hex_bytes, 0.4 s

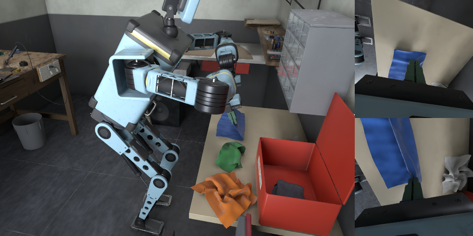R 260 589 1030, 39 92 2, 90 -37 -23, 2. L 294 584 1245, 23 96 -14, 95 -26 -20, 2. Base. Camera 672, 0 49 87, 100 0 0

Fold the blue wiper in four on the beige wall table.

7B86A78A67A67FF810FFF7EC6878E78067F6800FFF800800800
